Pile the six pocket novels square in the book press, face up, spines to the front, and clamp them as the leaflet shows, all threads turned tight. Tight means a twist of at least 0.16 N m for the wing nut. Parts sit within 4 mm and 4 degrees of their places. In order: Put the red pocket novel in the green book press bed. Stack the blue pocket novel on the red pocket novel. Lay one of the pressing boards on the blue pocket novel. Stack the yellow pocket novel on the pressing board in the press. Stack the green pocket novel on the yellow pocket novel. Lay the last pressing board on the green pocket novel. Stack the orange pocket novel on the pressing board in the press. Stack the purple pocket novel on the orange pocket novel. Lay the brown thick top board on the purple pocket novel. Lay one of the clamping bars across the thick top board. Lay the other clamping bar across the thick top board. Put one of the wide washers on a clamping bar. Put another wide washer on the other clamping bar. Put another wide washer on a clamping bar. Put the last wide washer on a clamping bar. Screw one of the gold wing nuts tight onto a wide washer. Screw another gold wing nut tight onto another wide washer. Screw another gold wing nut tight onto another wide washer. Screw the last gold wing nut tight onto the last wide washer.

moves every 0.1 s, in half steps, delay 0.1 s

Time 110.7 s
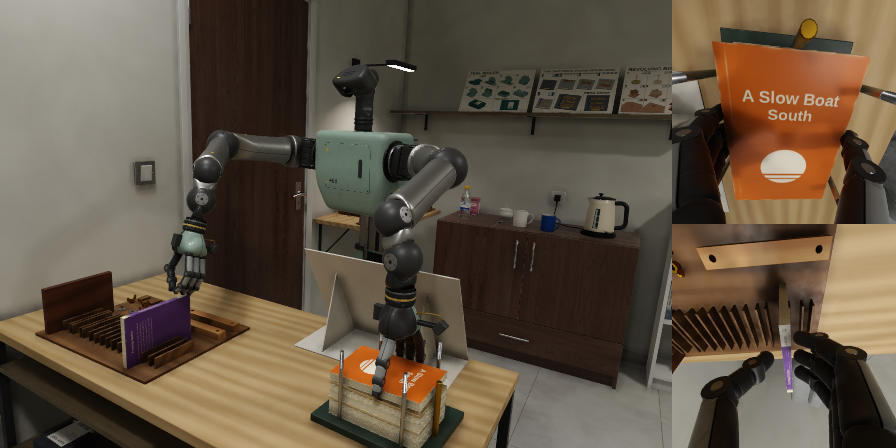C512 R402604543481593468586500450022t500479645i523519647m500519647r477519647e410517638 L534617466499600499445498417124t500574645i523433646m500433647r477433647e567520531

R493514492 L502496501496502503500
R494518490 L504498500496502503500
R495516488 L505498498496502503500
R495516493
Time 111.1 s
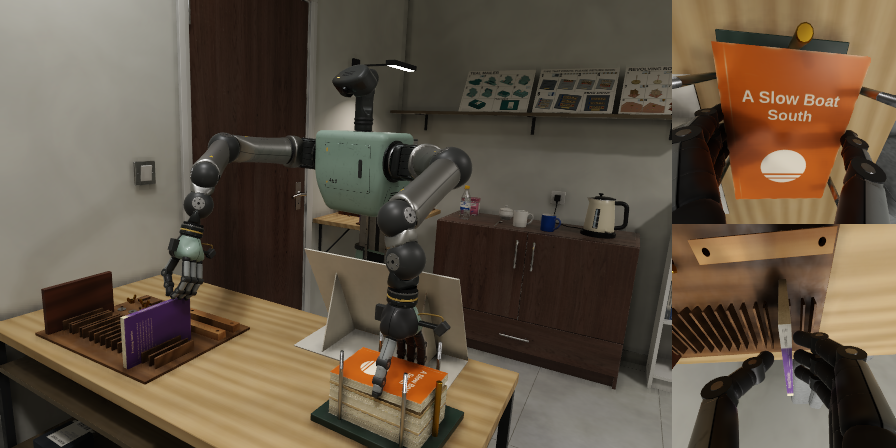C512 R400607540481593468586500450022t500479645i523519647m500519647r477519647e412519636 L535617465497600497444496417124t500574645i523433646m500433647r477433647e570520531

R497516496 L501496503
R497516496 L499500502
R496514498t500502500i500498500m500498500r500498500 L500508500t500476506i500514503m500513503r500513503
R499508502t500505500i500495500m500495500r500494500 Lt500492503i500505501m500504501r500504501
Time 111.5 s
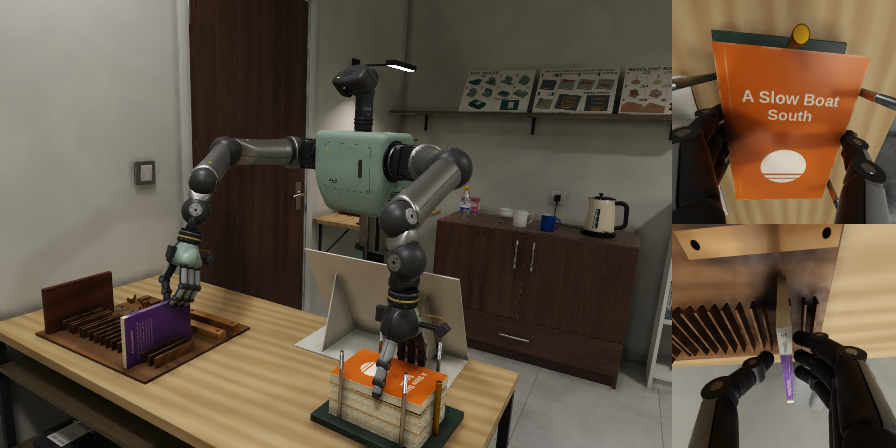C512 R399611539481593468586500450022t500479645i523519647m500519647r477519647e414522634 L535618465496600497444495418124t500574645i523433646m500433647r477433647e570520531

Ri500495500m500495500 Lt500501500i500499500m500499500r500499500
Rt500505500i500495500m500495500r500494500
R499498502t500505500i500495500m500495500r500494500 Lt500501500i500499500
Rt500505500i500495500m500495500r500494500 L501500503500500500500m500500501r500500501
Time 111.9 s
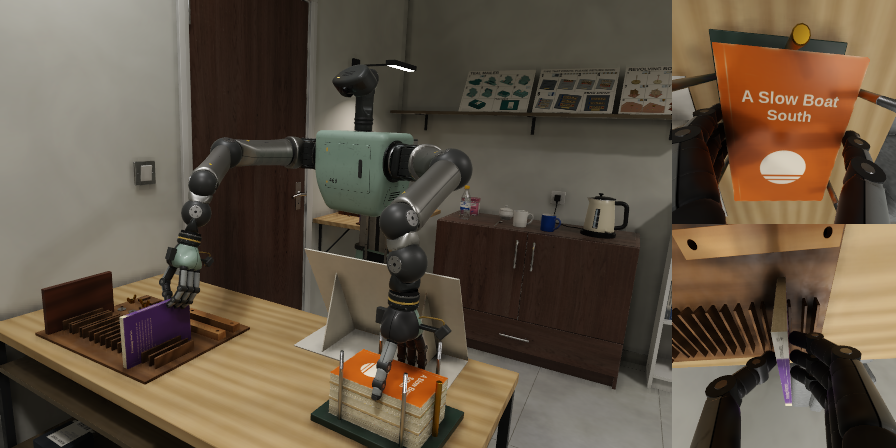C512 R399612539481593468586500450012t500484645i523514647m500514647r477513647e414523633 L535618465495600496444494418126t500577644i523431646m500431646r477430646e570521531

Rt500500499i500498500m500494500r500499500 Lt500502499i500498501m500498501r500498501
Rt500510496i500495498m500495498r500494497 Lt500506497i500494500m500492499r500492499
Rt500521489i500490495m500490495r500489494 L500498504t500506496i500492498m500492498r500493498
Rt500529484i500486493m500487493r500485493 Lt500503498i500495498m500495498
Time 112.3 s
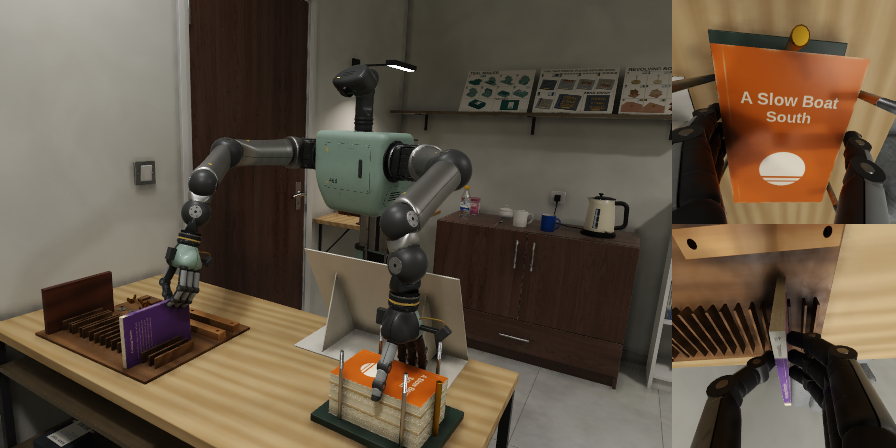C512 R399612538481593468586500450009t500484645i523512647m500511647r477511647e414523633 L535619464495600496444494417126t500579643i523426646m500425646r477425646e570521531

hold
Rm500486494 Lt500498501
hold
Lt500498501
R500494504 L500492504t500500501i500499499m500499499r500499499
R500474504 L500466504t500501499i500498499m500498499r500498499
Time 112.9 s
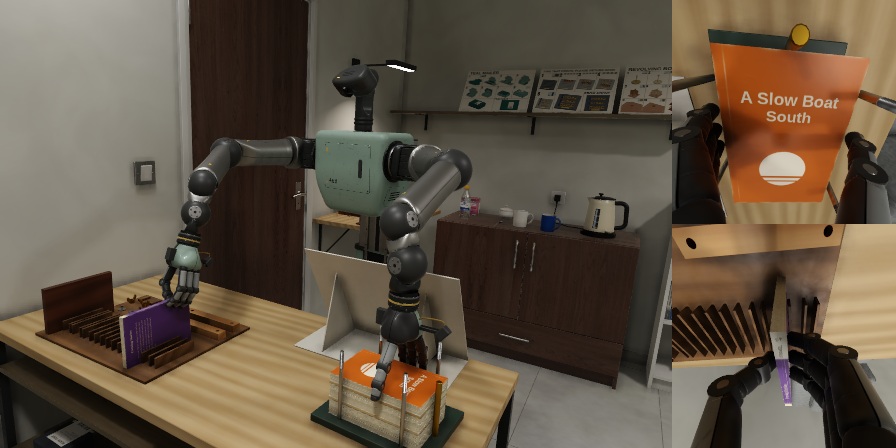C512 R399612538481593468586500450007t500486644i523511646m500511646r477510646e414523633 L535619464495600496444494418126t500580643i523423644m500423645r477422645e570521531

R500448504 L500436504
R503422508 L500408504
R505404513 L498394508
R507392517499498502500e500440509 L489390517504496500500
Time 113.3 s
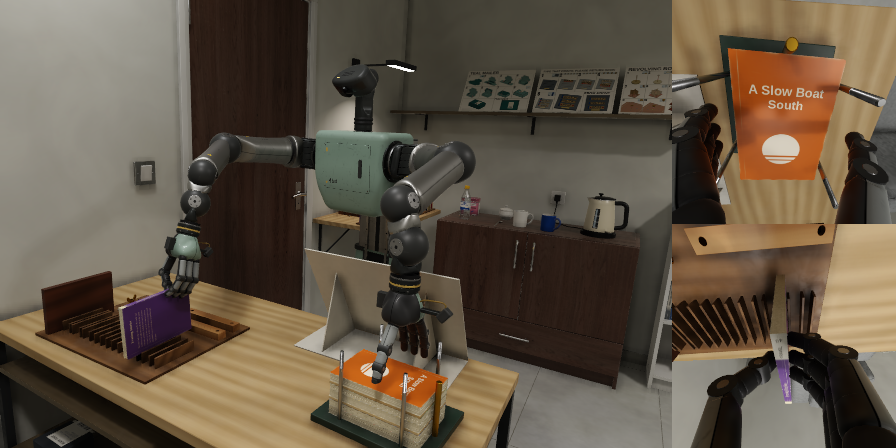C512 R399603539481593468586500450007t500486644i523511646m500511646r477511647e413518635 L535607464495600496444494418126t500580642i523421644m500421644r477421644e572515532

R510398520499492502500e497442514 L478402532509490500500t500501500
R516418526494472508500e478452540 L457430552514482503500e467464504
R523444531488448516500e457466566 L438460572519476503500e466466506
R526468533483434521500t500525486m500485493r500484492e449484577 L429476586523474502500e463468507
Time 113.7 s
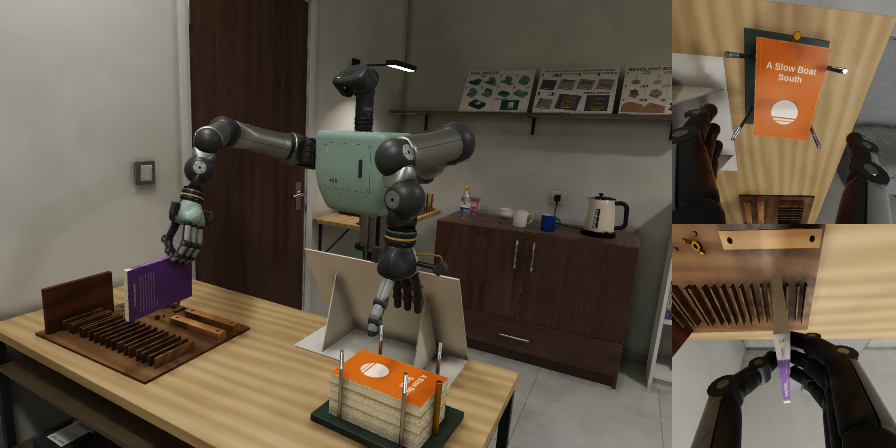C512 R402582542482592464591502458007t500487644i523511646m500511647r477511647e410505641 L530587470494600502450499413126t500581642i523421644m500421644r477421644e570505534

R526482533481428520500e452496579 L428478587525472503500e468474507
R526490533481428520500 L431480587525472503500e472480507
R527488531481428522500 L432480585525472503500e479484506
R528488529481428522500 L433482583524472505500e483488503
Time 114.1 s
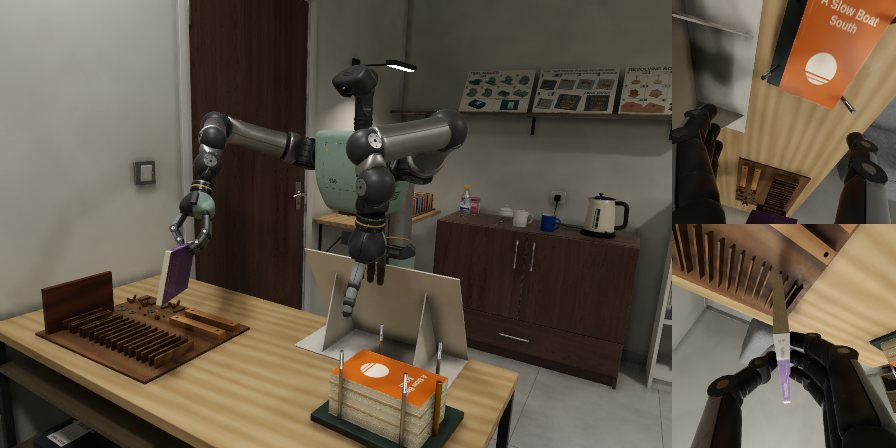C512 R408577548491584446599515508007t500487644i523511646m500511647r477511647e399503659 L514582489491598518469514406126t500581642i523421644m500421644r477421644e566498535

R526488528483428521500 L432482585524472505500e490494502
R525488530483428521500 L432482585524472505500e496502500
R526488528481428520500 L432482585524472505500e500512496
R524490527481428520500 L432482585524474505500
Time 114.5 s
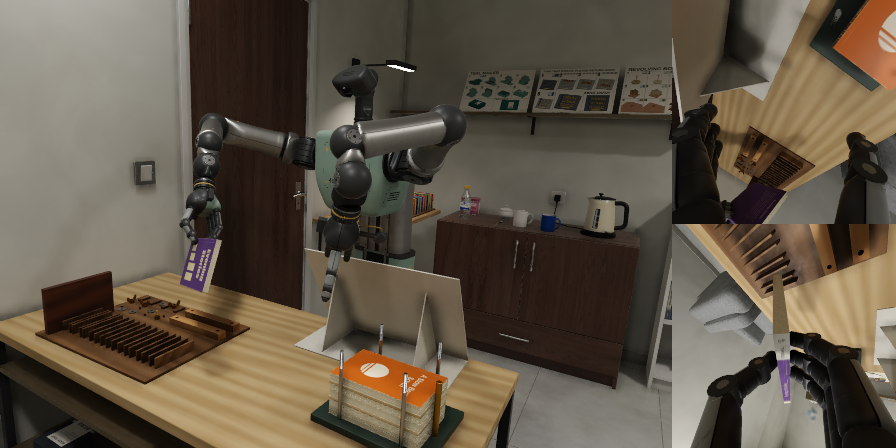C512 R414575554510576436577535553007t500487644i523511646m500511647r477511647e394504673 L499578507483593532488531406126t500581642i523421644m500421644r477421644e566496536

R525486526481426522500 L432482585524472505500
R524488527481428522500 L432482585524472505500
R525488526481428520500 L433482583524472505500
R525488526481428520500 L430482584524472505500
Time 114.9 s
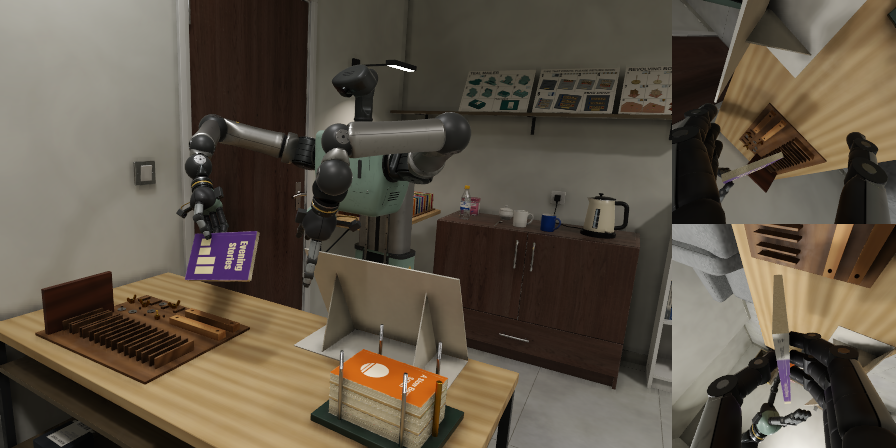C512 R420573559533571438533553578007t500487644i523511646m500511647r477511647e393505679 L485574526473586544506547412126t500581642i523421644m500421644r477421644e569501534

R525488526481428522500e510480480 L431482582524472505500
R527486527481428522500e516468472 L432482585524472505500
R528486525483430521500 L432482585523472507500
R523488520485440517500 L433492583522474506500
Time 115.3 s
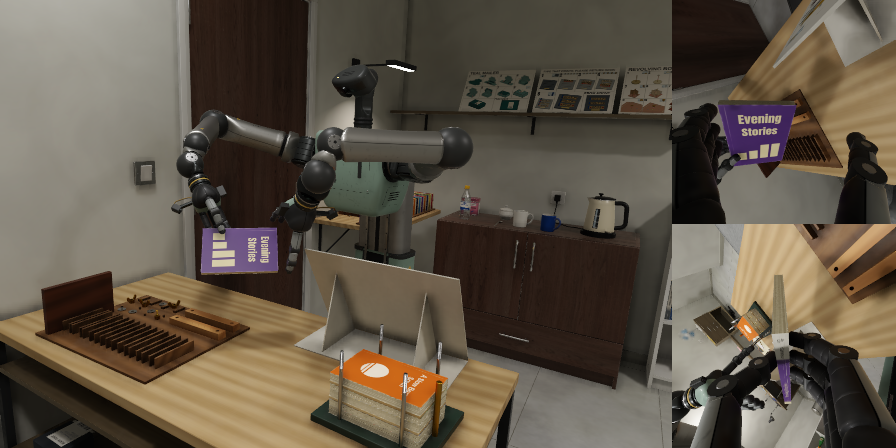C512 R426571565551571452480565574007t500487644i523511646m500511647r477511647e394500677 L469570544462577552523562425126t500581642i523421644m500421644r477421644e570510533

R519490516489452514500 L435504578517478506500
R510494512494472508500 L444524564511486505500
L459536547
L476526526501498503500
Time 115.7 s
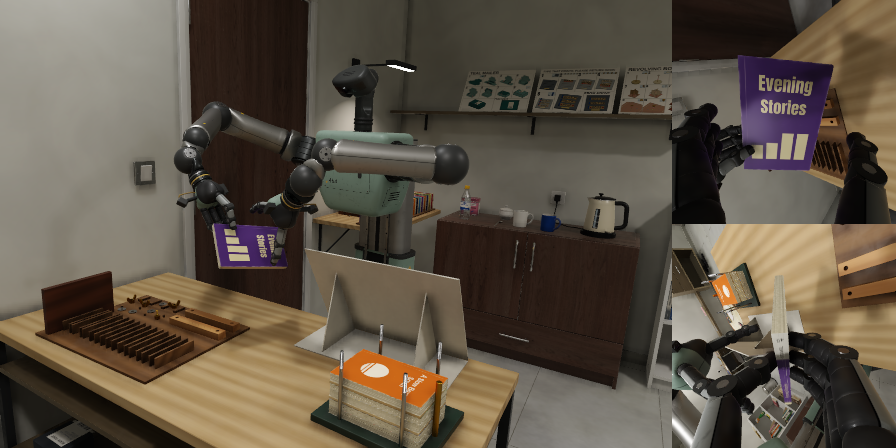C512 R430569568558574466449566555007t500487644i523511646m500511646r477511647e398494671 L456571561452569555532571437126t500581642i523421644m500421644r477421644e567519531

hold
hold
hold
hold
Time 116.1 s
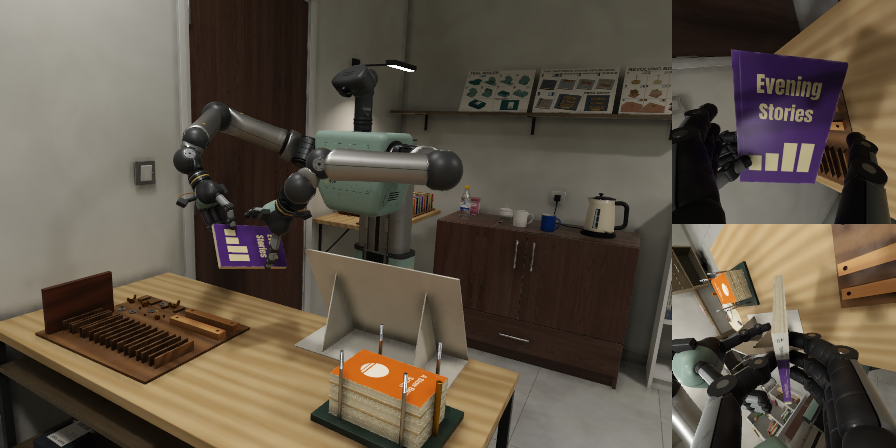C512 R430569568558574466449566555007t500487644i523511646m500511646r477511647e398494671 L453575564451568555532572438126t500581642i523421644m500421644r477421644e565522531

hold
L502500501
L503500499
hold
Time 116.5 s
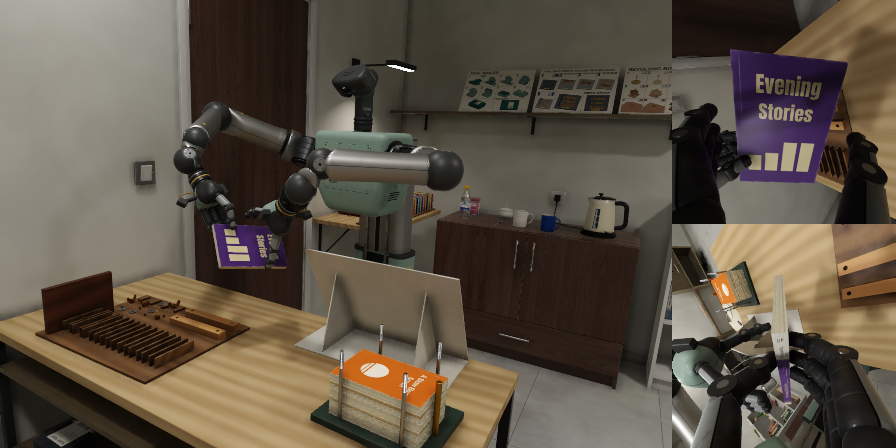C512 R430569568558574466449566556007t500487644i523511646m500511646r477511647e398494671 L453575564451568555531572438126t500581642i523421644m500421644r477421644e565522531

hold
hold
L489512513503502504500t500499500r500501500
L478528523505502507500t500498501i500500501m500502501r500502501
L479530525t500497502i500499500r500502501
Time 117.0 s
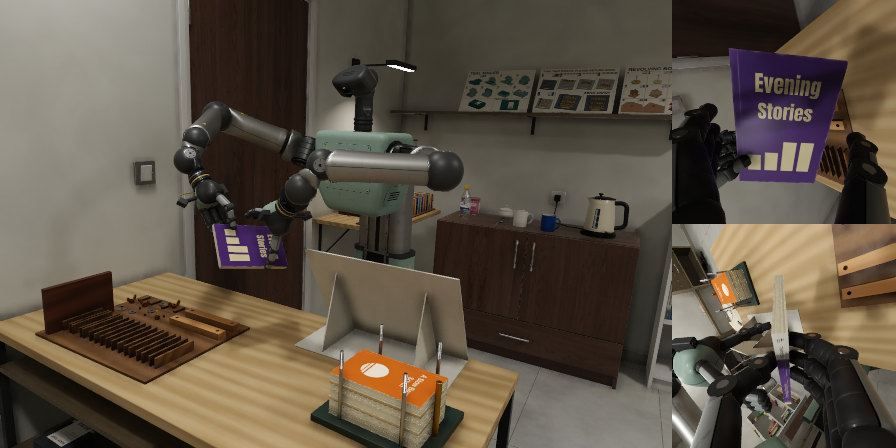C512 R430569568558574466449566556007t500487644i523511646m500511646r477511647e398494671 L452576564451567555530573439126t500581642i523421644m500421644r477421644e565523531

L483522521t500493503i500503501m500504502r500504502
Rt500525487i500487495m500484492 L491510514t500499500i500503501m500501500r500501500
L498502508i500502501
Lt500503499
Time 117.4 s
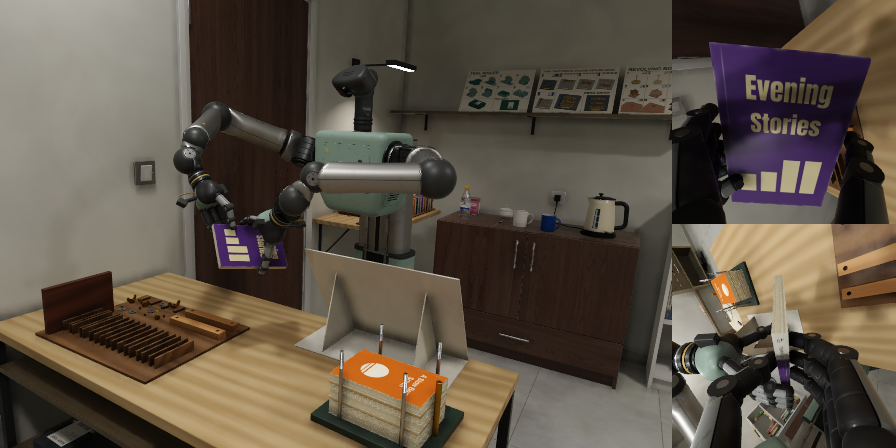C512 R430569568558574466449566556007t500487644i523511646m500511646r477511647e398494671 L448581568450565557529575440126t500576644i523423644m500423645r477424645e562527531

Lt500501500m500500501r500500501
Lt500497502i500504502m500504502r500504502
Lt500492502i500507502m500508502r500508502
Lt500490501i500510501m500511501r500511501
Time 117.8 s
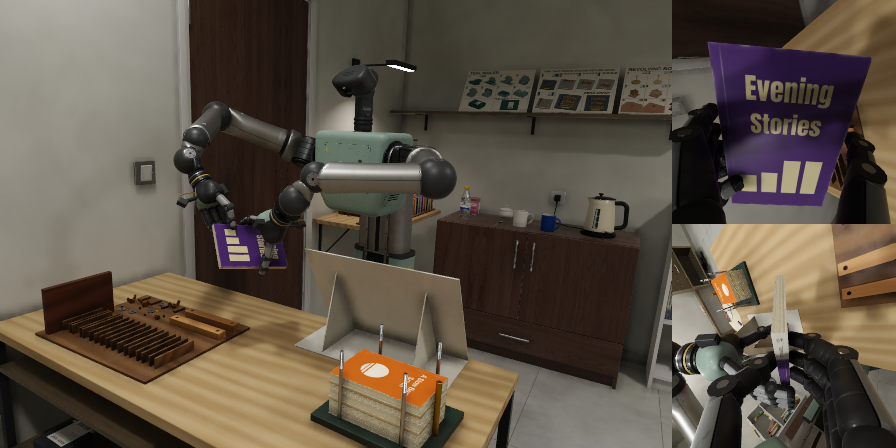C512 R430569568558574466449566556007t500486644i523511646m500511646r477511646e398494671 L448581568450565557529574440126t500579643i523423645m500423645r477423645e562527531

Lt500495502i500501501m500501501r500501501
Lt500487505i500504502m500504503r500505503
Lt500475508i500510504m500510505r500511505
Lt500469507i500516505m500517505r500517505
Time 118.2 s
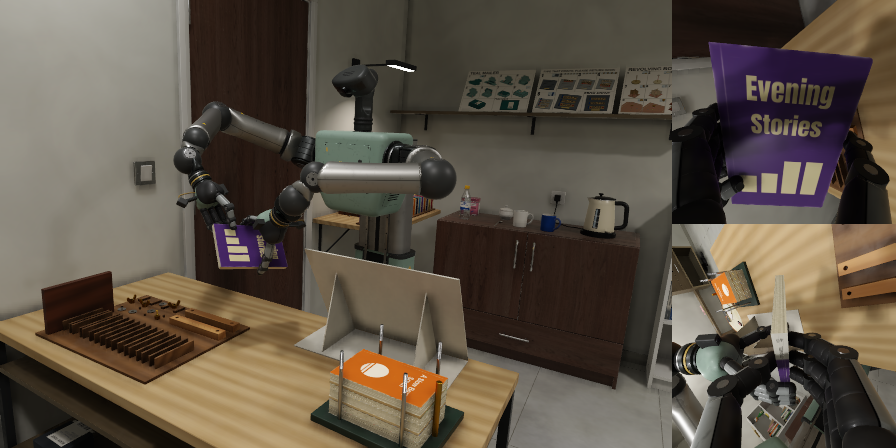C512 R430569568558574466449566556007t500486644i523511646m500511646r477511646e398494671 L448581568450565557529574440126t500573645i523427647m500427646r477427646e562527531

hold
Lt500468505i500517504m500518504r500519504
Li500517504
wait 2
Rt500519491i500490497m500488495r500488495
Rt500507498i500497499m500496499r500496499
Rt500499500i500501500m500501500r500501500
hold
Rt500499499r500501499
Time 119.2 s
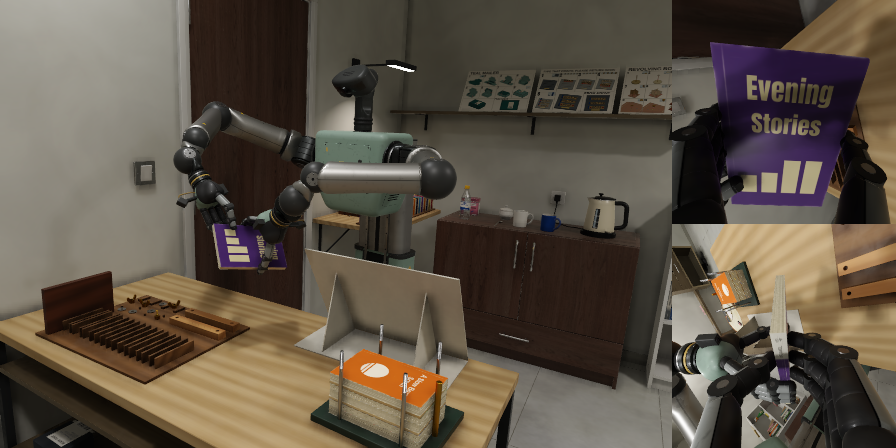C512 R430569568558574466449566555010t500485645i523513646m500512647r477512647e398494671 L448581568450565557529575440125t500572646i523430647m500430647r477430647e562527531

Ri500501499m500501499
Rt500498500i500503500m500502500r500502500
Rt500498500i500503500r500502500
R498496504i500502500 L503500499500502500500
R489484508t500495500i500505500m500506500r500506500 L511506492
R474472516500504500500t500496500r500506500 L519510480496504500500
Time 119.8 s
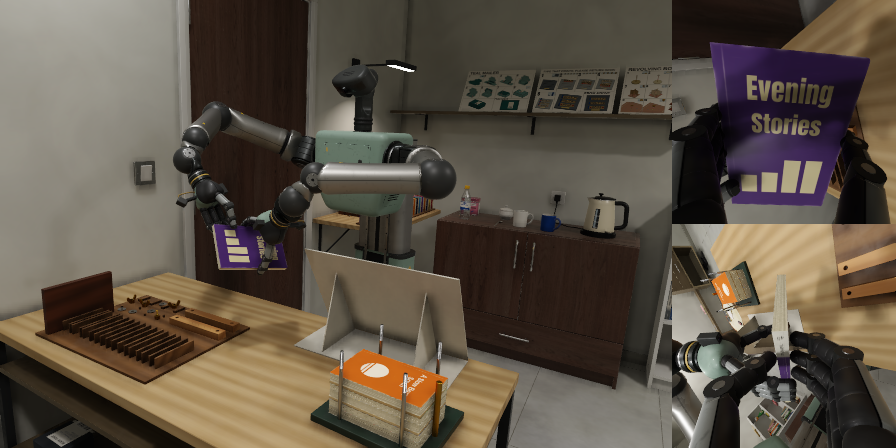C512 R430568568559573466450566556015t500482644i523516646m500515647r477515647e398494671 L448582568450565557528575440125t500572645i523430647m500430647r477430647e561527531

R452476521505520494500 L525496450487514498500e489464504
R432488525511540487500m500502500r500502500 L524474418479524497500
R417506524513558482500 L523464402476528495500
R414518521515568478500 L525464403474528494500
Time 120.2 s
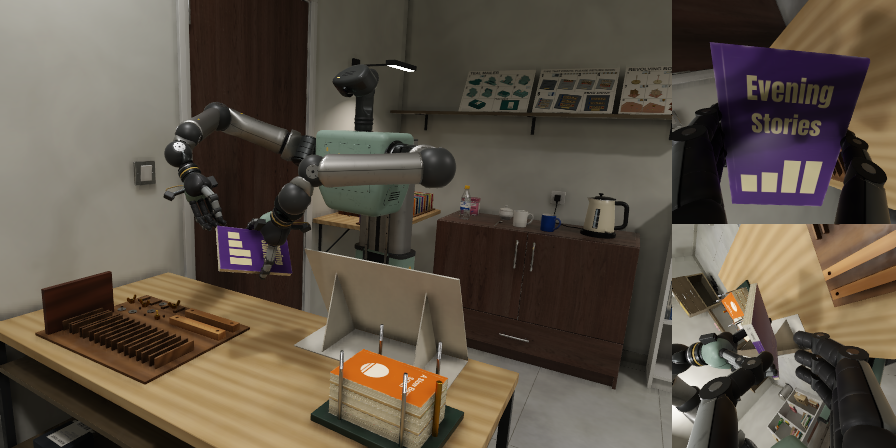C512 R418565572555572457467566568023t500479645i523520646m500520646r477520647e396495679 L453580554458572555521567429125t500572645i523430647m500430647r477430647e560520531

R414522521518570477500 L528464402474528494500
R417522520519570480500i500501500 L534466403474528494500
R419522516519572480500i500500501 L542472405474528494500
R419524516517572479500 L550476406474528494500
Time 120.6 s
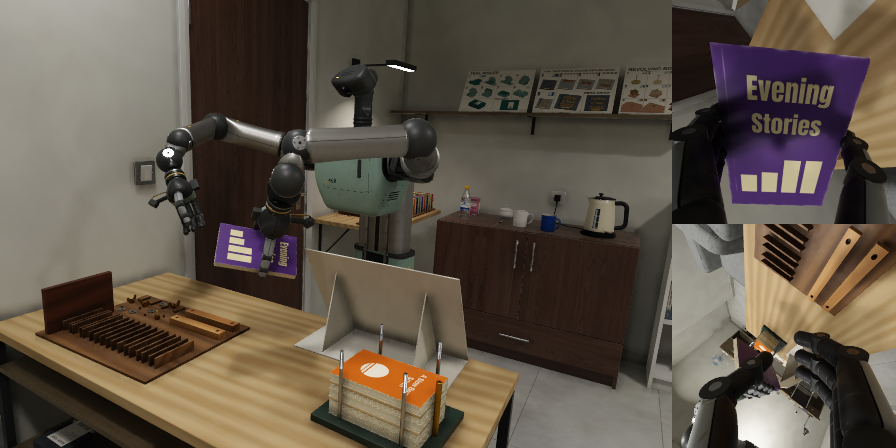C512 R398570576540570441518557580024t500478645i523520646m500520646r477520647e391503692 L459574533471583549507552415125t500572645i523430647m500430647r477430647e550505535

R416524517517572479500e496518522 L557484410476526495500e451446532
R416526517517572479500e499510511 L565492416476526495500e463458526
R420526514517572479500 L574500421476524495500
R420528514519572480500 L580508428478522496500
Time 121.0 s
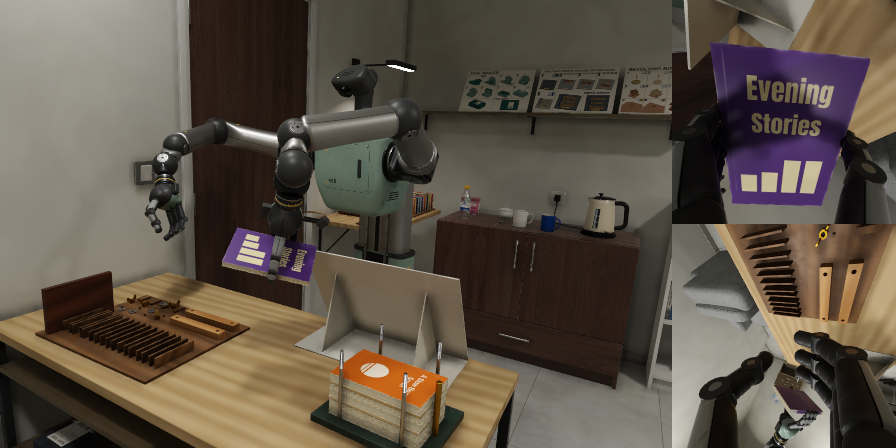C512 R379576580517573434567540563024t500478645i523520647m500520646r477520647e391508699 L472573514483591538490536407125t500572645i523430647m500430647r477430647e541493541

R420528514519570480500 L585516435480522495500e507500499
R418530513517570479500 L588520438482520496500e512508493
R418532513517572479500 L586522442482520496500e519514489
R416534512519572478500 L588522443482520496500e528514489
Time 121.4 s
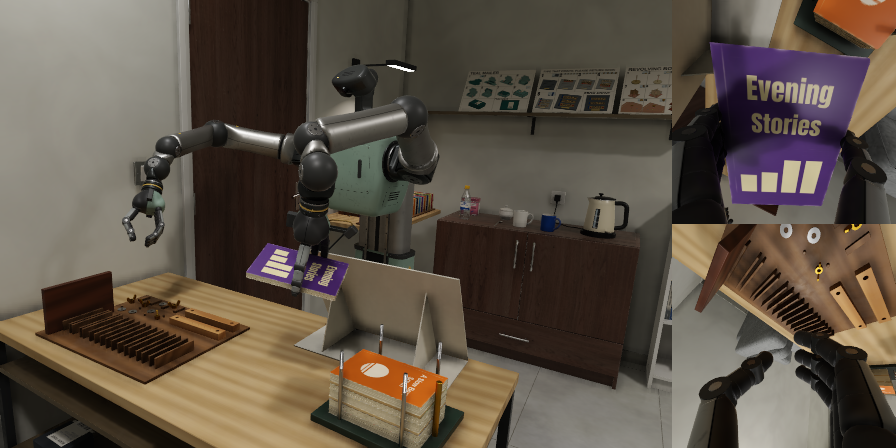C512 R360583583497581441595521523024t500478645i523520647m500520646r477520647e390510696 L489577499490596526476523406125t500572645i523430647m500430647r477430647e544492541

R417532511519570480500 L587522445482520496500e528518487
R417534511519572480500 L588522443482520496500
R418540509519568480500 L587522445484518497500
R424546505515560483500 L584520446484518497500e533524487
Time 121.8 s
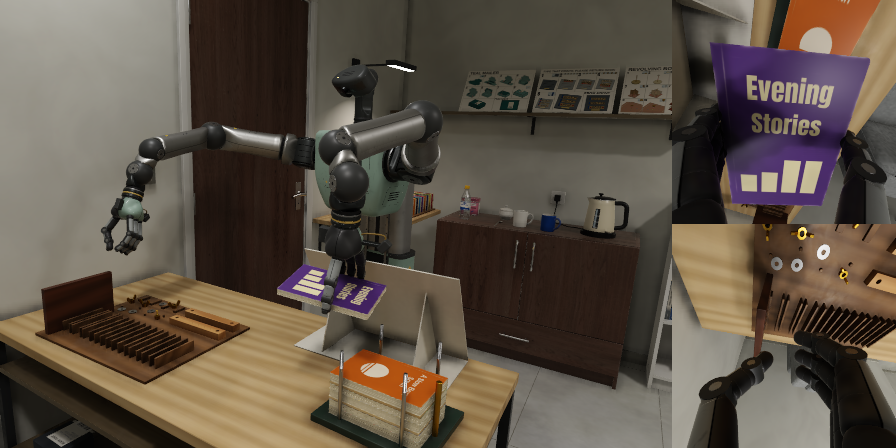C512 R341591586484589458596504472024t500478645i523520647m500520646r477520647e391512682 L508582485495599514462512408125t500572645i523430647m500430647r477430647e553494538

R447554494510540489500 L587522445482520496500e534530485
R476554486504516497500 L587526445482520496500e537534487
R495534488 L578536449484518497500e535540488
R500508500 L566550461486514497500e528552485
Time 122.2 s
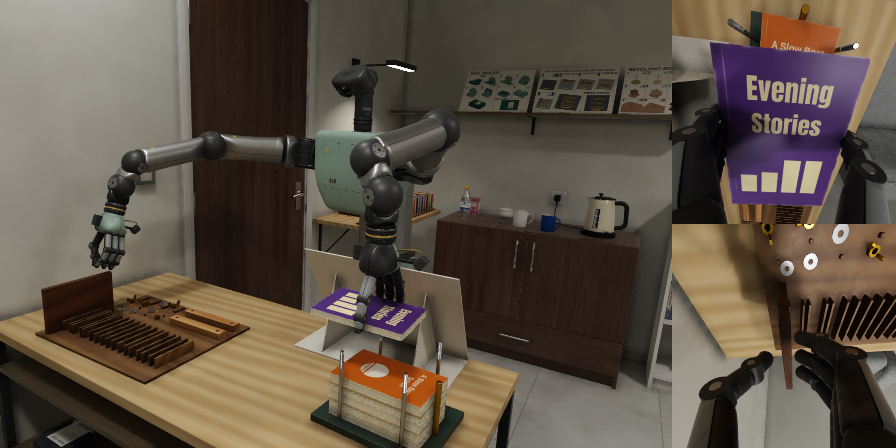C512 R330603584482593468586499450024t500478645i523520647m500520646r477520647e395519663 L526589471499600502449501414125t500572646i523430647m500430647r477430647e563499535

R503496504499500502500 L540572477492508498500e513562486
R502498505 L517592493e495568487
L501588498498500499500e487562489
L499570502e486550493
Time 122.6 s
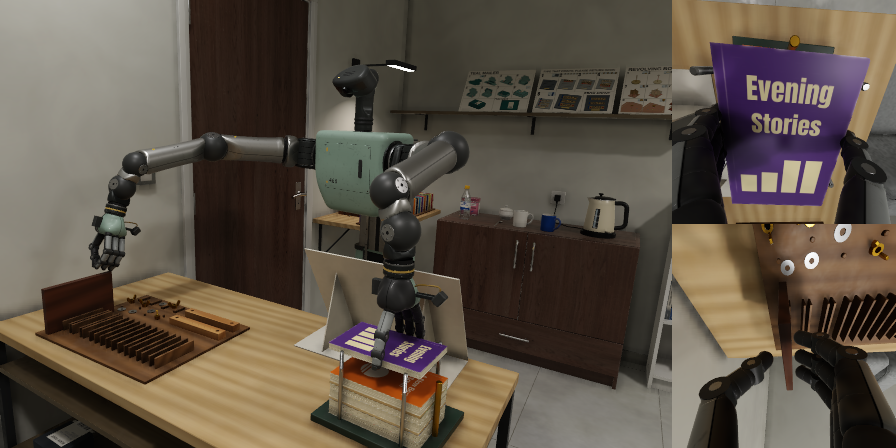C512 R331603584481593468586500450024t500478645i523520647m500520646r477520647e395520662 L533606466500600497445498417125t500572646i523430647m500430647r477430647e568511532

L501536503
L500508504
hold
hold
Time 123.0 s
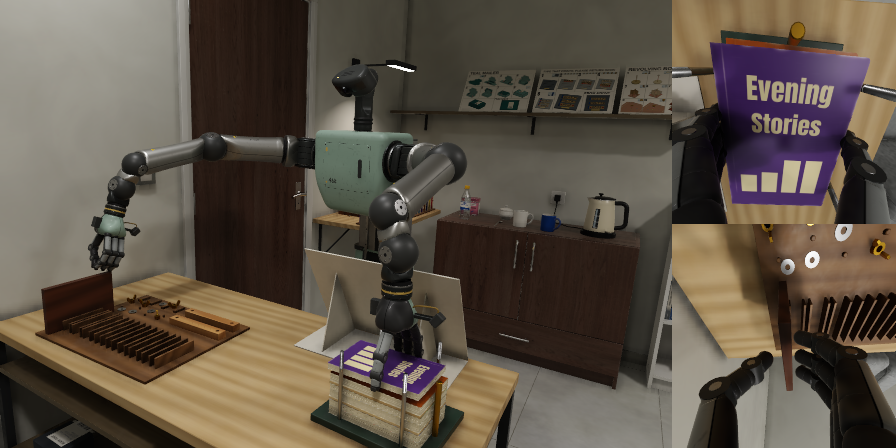C512 R330603584481593468586500450024t500478645i523520647m500520646r477520647e395520662 L533614466500600497445497416125t500572646i523430647m500430647r477430647e567517531

hold
hold
hold
R503500504 L502496505
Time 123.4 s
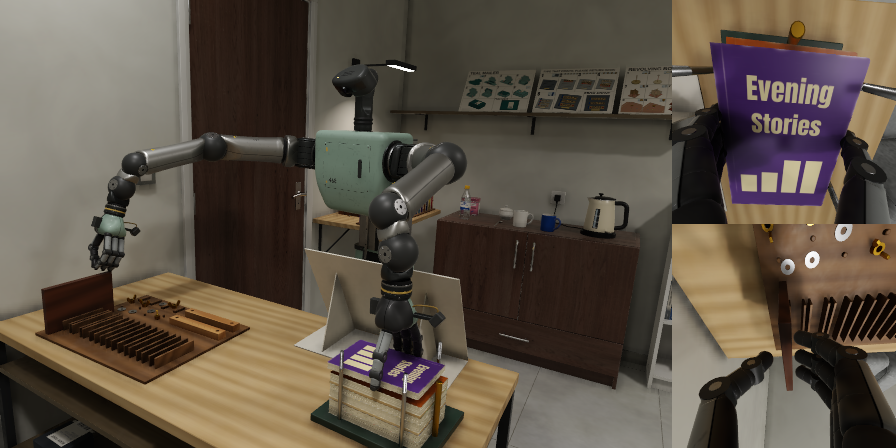C512 R330604584481593468586500450024t500478645i523520647m500520646r477520647e395520662 L533613466500600497445497416125t500572646i523430647m500430647r477430647e567517531

hold
hold
L500496504
hold
R512500521 L504498502
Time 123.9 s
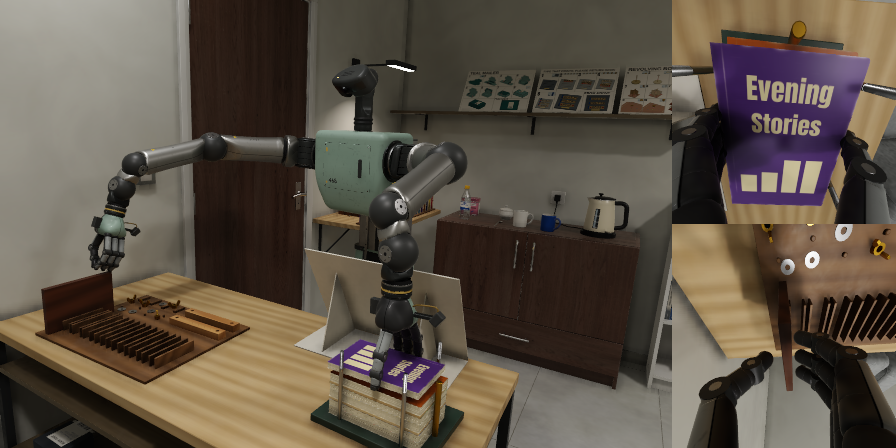C512 R330604584481593468586500450024t500478645i523520647m500520646r477520647e395520662 L533613466500600497445497416125t500572646i523430647m500430647r477430647e567517531

R530500552e476480573 L511504496501502503500
R530508557 L512504497
R516524530 L508498502
R503536499 L502500501
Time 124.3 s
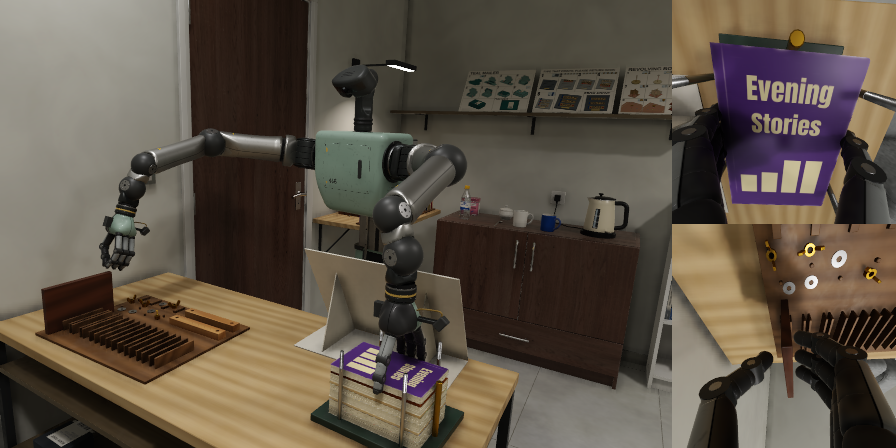C512 R335605592481593467586500450024t500478645i523520647m500520646r477520647e391517674 L535614465499600497444497417125t500572646i523430647m500430647r477430647e567519531

R495540487 L500510496
R495530491t500503500i500495499m500497500r500497500 L499512497t500484505i500508503m500508503r500509503e484520497
R499512497t500504500i500494499m500495500r500495500 Lt500501500i500501500m500500501r500500501
Li500500501m500500501r500500501
